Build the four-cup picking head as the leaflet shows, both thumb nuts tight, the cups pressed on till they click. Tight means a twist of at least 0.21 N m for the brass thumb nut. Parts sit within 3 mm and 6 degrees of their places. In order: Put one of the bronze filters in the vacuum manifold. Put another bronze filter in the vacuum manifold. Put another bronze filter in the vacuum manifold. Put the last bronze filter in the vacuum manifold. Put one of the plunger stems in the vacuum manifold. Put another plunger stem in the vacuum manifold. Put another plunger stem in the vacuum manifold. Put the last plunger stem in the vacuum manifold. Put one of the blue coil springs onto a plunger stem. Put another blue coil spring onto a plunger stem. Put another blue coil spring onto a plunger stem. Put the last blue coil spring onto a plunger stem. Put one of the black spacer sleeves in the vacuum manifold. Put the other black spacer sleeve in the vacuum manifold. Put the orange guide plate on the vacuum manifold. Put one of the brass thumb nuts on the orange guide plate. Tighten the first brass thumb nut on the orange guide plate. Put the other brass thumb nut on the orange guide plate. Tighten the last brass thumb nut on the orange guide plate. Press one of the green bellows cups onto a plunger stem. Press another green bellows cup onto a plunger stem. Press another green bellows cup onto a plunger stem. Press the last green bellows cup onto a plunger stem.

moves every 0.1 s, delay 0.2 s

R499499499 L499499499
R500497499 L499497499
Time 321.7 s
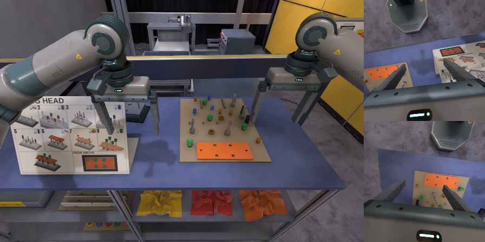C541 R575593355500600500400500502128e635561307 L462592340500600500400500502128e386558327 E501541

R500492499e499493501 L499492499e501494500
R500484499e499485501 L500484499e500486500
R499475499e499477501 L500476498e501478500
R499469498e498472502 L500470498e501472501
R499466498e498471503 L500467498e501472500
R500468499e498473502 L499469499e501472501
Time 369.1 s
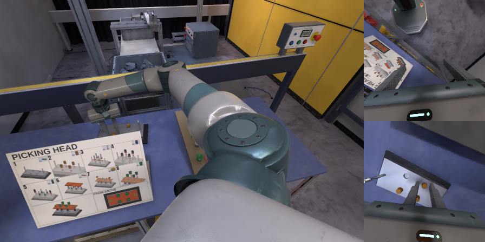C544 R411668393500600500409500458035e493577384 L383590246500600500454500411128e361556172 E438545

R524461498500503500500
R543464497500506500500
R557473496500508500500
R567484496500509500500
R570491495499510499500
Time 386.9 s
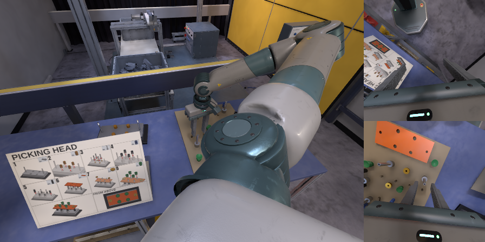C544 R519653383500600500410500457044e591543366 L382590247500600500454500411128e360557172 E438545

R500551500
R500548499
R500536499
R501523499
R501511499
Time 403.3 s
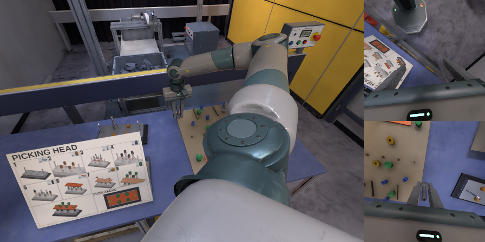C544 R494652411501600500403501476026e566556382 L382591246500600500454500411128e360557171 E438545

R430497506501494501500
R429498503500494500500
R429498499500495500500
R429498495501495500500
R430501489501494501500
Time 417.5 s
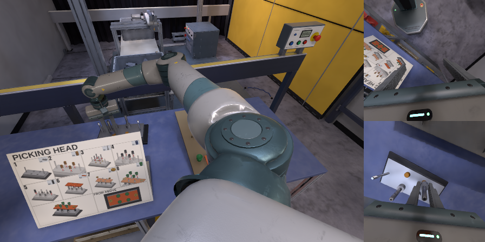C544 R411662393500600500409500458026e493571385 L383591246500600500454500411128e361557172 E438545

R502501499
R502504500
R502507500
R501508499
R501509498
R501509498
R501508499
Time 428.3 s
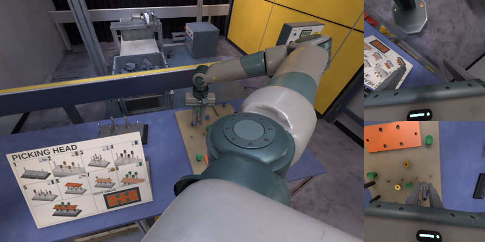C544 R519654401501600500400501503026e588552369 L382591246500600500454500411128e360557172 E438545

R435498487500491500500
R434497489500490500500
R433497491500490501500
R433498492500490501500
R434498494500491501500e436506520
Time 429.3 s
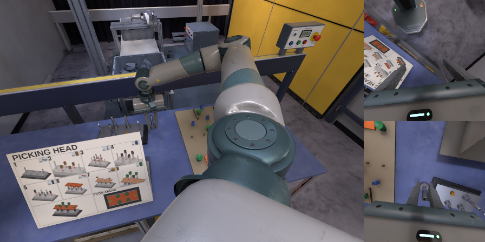C544 R463653393500600500403500475026e541559390 L383591246500600500454500411128e360557171 E438545

R436504504501491501500e434508499
R446512504501492501500e443510496
R460520503501494501500
R478521502
R491518500
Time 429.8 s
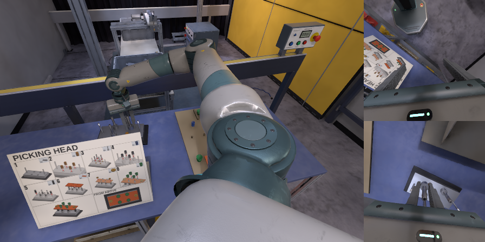C544 R433655394500600499408500460026e515562391 L383592246500600500454500411128e361557171 E438545

R499510500
R501504499
hold
hold
hold
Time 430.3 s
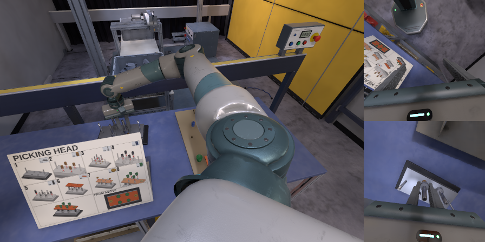C544 R427663395499600500409499458026e508566389 L383592246500600500454500411128e361557171 E438545

hold
hold
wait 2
R500501499
R500504498
R501507498
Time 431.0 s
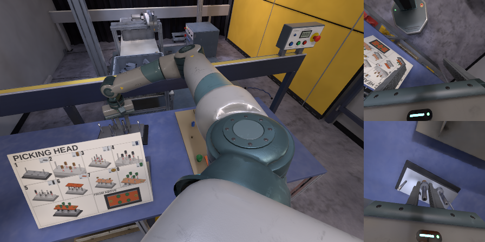C544 R427663395500600500409499458026e508566389 L383592246500600500454500411128e361557171 E438545

R501507499
R501508499
R500509499
R500508498
R500506499
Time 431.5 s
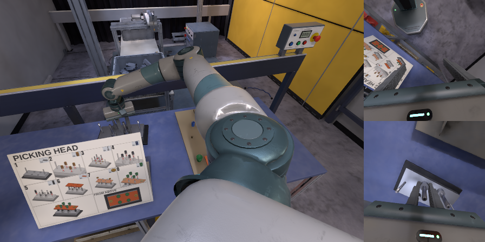C544 R428666395500600500409500458026e508568389 L383592246500600500454500411128e361557171 E438545

hold
R501500499
hold
hold
R501499499500500499518
hold
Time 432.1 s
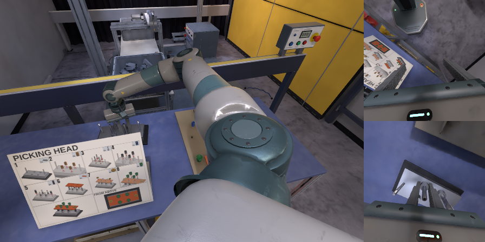C544 R427669395500600500409499458026e507569389 L383592246500600500454500411128e361557171 E438545

hold
hold
R500494498
R500487498
R500473499
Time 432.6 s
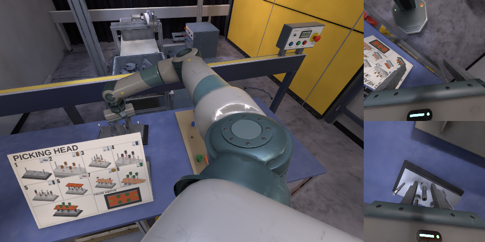C544 R428669395500600500409500458044e506569389 L383592246500600500454500411128e361557171 E438545

R501458499
R502444499
R505437500
R516442503500502500500
R533456508500504500500
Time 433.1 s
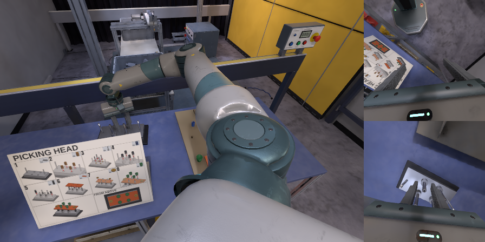C544 R428657395500600500409500457044e509564390 L383592246500600500454500411128e361557171 E438545

R550475512500507500500
R560492516500508500500
R565503517500508500491e556496498
R566509517500508499500e555498495
R567511517500508499500e553499493
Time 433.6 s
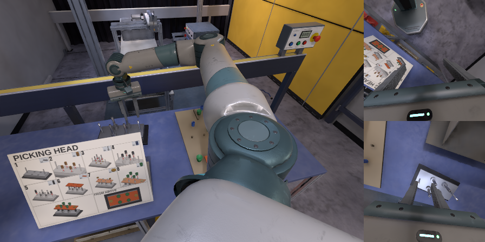C544 R442641399499600500407500463044e526557391 L383592246500600500454500411128e361557171 E438545

R566511517500509499500e551499491
R567512517500509500500
R567511517500509500500
R567511517500508500500
R567511518500508500500
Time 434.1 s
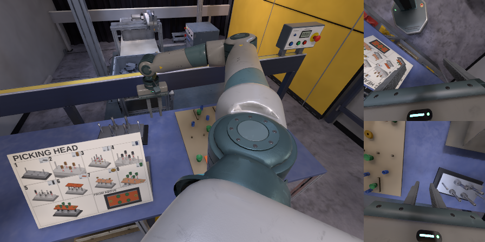C544 R469645407500600500403500475035e550556388 L383592246500600500454500411128e361557171 E438545

R566511518500508500500
R566512518500509499500
R563515516500508499500
R559521515500508500500
R546524512500506500500
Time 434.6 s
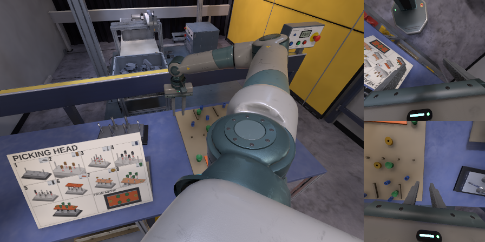C544 R498651415500600500401500488035e570555380 L382592246500600500454500411128e360557171 E438545

R529524507
R513518503
hold
hold
R501499498
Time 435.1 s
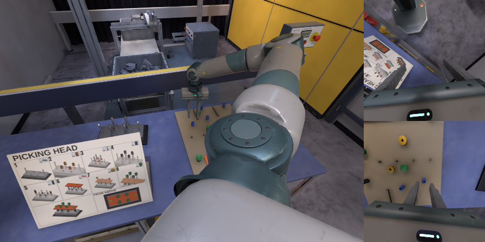C544 R515660420500600500400500495035e577554377 L382592246500600500454500411128e360557171 E438545

hold
hold
hold
hold
hold
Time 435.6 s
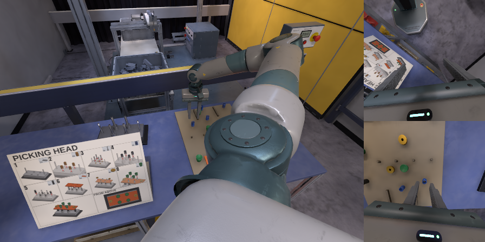C544 R515661420500600500400500495035e577554377 L382592246500600500454500411128e360557171 E438545

R500506500
R500515500
R500529500
R501536500
R501534499
R501523499
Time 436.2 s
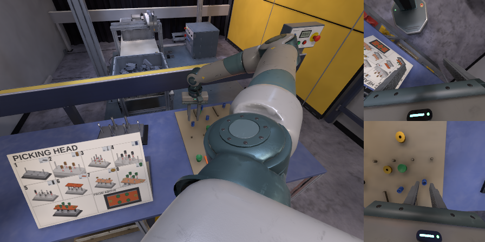C544 R515668421500600500400500495035e575554378 L382592246500600500454500411128e360557171 E438545

R500512499
hold
hold
hold
hold
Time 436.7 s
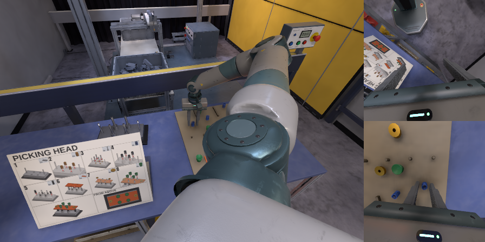C544 R515676421500600500400500495035e570557380 L382592246500600500454500411128e360557171 E438545

R500499498500500500465
hold
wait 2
R501494499
R501487499
R498474499
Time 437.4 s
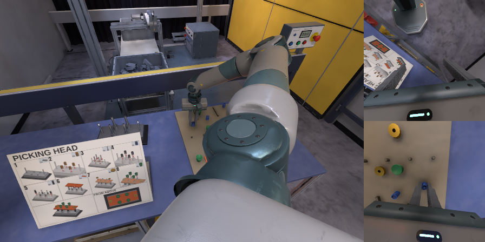C544 R515676421500600500400500495018e570557380 L382592246500600500454500411128e360557171 E438545

R492459498
R482452496500498500500
R467454495500497500500
R462465494500496500500
R465477495500496500500
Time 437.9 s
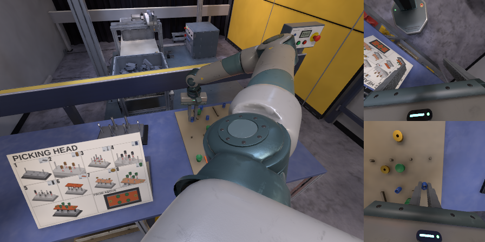C544 R514667420500600500400500495018e574554378 L382592246500600500454500411128e360557171 E438545

R477488496
R488494497
hold
hold
hold
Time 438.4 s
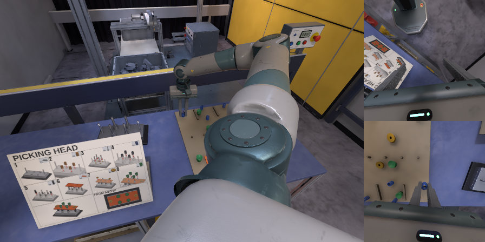C544 R501656419500600500400500490018e570555381 L383592246500600500454500411128e361557171 E438545

hold
R493497498500499500500
R483495497500498500500
R466491495500496500500
R451488493500495500500
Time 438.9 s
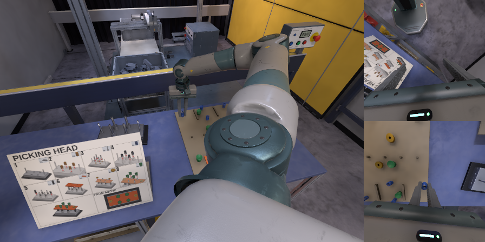C544 R499655419500600500401500490018e569555381 L382592246500600500454500411128e360557171 E438545

R440485492501494500500e454504517 Le499501501
R435484490501493499500e448501518
R432483490501493500500
R431483490500492500500
R432483490500493500500
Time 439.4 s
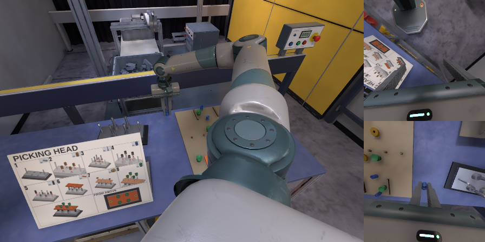C544 R480652416500600500401500483018e555557386 L382592246500600500454500411128e360558171 E438545

R431483490500493500500
R431483490501493501500
R431483490501492501500
R432483490501492501500
R432483490500493500500
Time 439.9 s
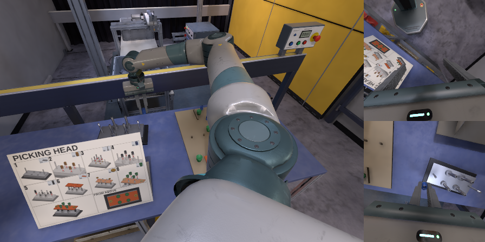C544 R450645413501600500404500472018e530557391 L383592246500600500454500411128e361557171 E438545

R431485490500493500500
R432489489500493500500e429498488
R442499491501493501500
R455509493501495501500
R474516495
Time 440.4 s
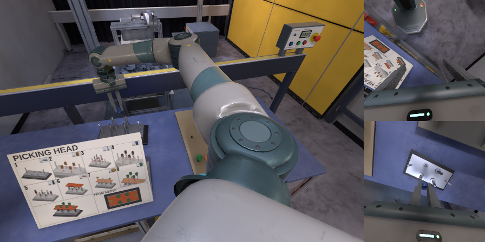C544 R421639409501600499408500462018e503557389 L383592246500600500454500411128e361557171 E438545

R489516497
R498511499
R501505499
hold
hold
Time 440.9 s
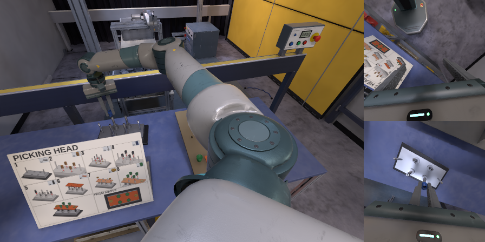C544 R409644408500600500409500458018e491559386 L383592246500600500454500411128e361557171 E438545

hold
hold
hold
R501501498
R501504498
R501507498
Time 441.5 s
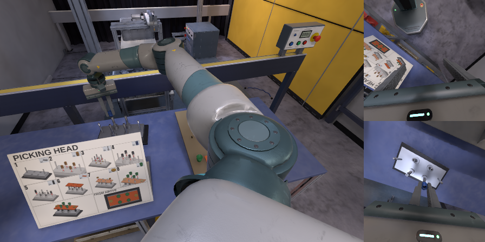C544 R409644408500600500409500458018e491560386 L383592246500600500454500411128e361557172 E438545

R501509498
R501512498
R501517498
R501524499
R501529499
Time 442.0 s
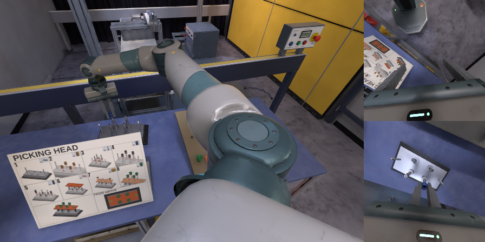C544 R409649407500600500409500458018e490561386 L383592246500600500454500411128e361557172 E438545

R501529499
R501525499
R501517499
R501510499
hold
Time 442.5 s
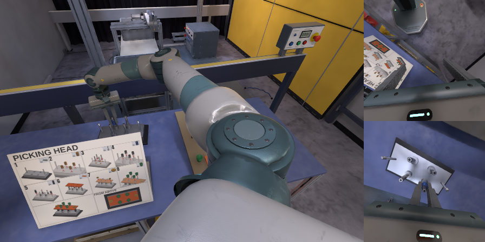C544 R409659407500600500409500458018e488567384 L383592246500600500454500411128e361557171 E438545

hold
hold
hold
R501499498500500500517
hold
hold
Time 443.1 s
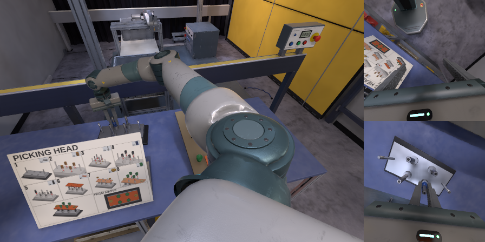C544 R409662407500600500409500458018e488569384 L383592246500600500454500411128e361557172 E438545

hold
R500495499
R500488499
R500474499
R501457499
R506446500
R515443502500502500500
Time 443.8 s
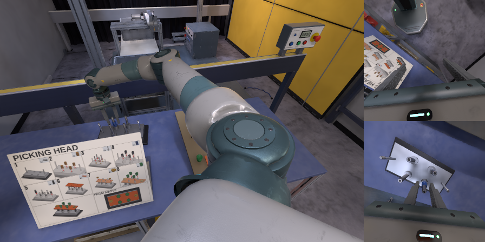C544 R409659407500600500409500458035e489567384 L383592246500600500454500411128e361557171 E438545

R530454505500504499500e530475509
R547469508500507499500
R560486510500508499500
R567499512500509500500
R568505513499510500500
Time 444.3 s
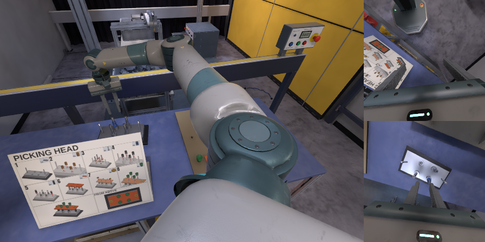C544 R417640409500600501408500461035e500557389 L383592246500600500454500411128e361558172 E438545

R568507512499510500500
R568508512499510500500
R568508511500510499500
R568508512500510499500
R568507512500510500500
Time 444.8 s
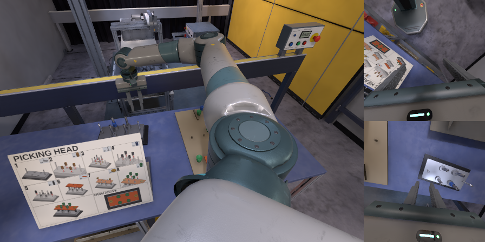C544 R445642415500600500403500475035e526557391 L383592246500600500454500411128e361558171 E438545

R568507512500509500500
R568508512500509500500
R567507512500510500500
R568508512499510499500
R568507512500510500500
